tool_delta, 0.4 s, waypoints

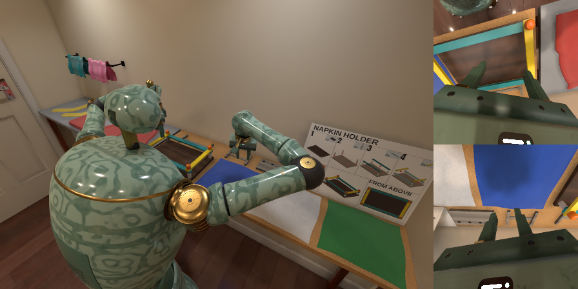R 117 545 695, 9 97 24, -97 2 25, 36. L -296 516 866, -1 100 0, -52 0 85, 77. Base. Camera 687, 0 57 82, 100 0 0

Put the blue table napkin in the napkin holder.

R512493505493505469500 L463449509500499529493 B500500500
